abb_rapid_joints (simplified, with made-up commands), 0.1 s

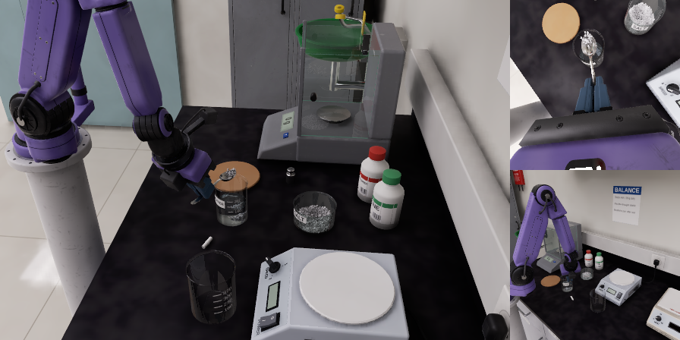R joints 55 -41 21 147 81 29 26, 332 -65 139, 22 44 -87, 89 -45 0, 7. Camera 515 -806 686, -9 83 -56, 99 11 -1
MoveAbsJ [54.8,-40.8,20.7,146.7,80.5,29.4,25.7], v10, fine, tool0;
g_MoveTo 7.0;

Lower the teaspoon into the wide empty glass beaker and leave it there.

MoveAbsJ [54.6,-40.9,19.7,147.5,79.9,28.7,26.5], v40, fine, tool0;
g_MoveTo 0.0;
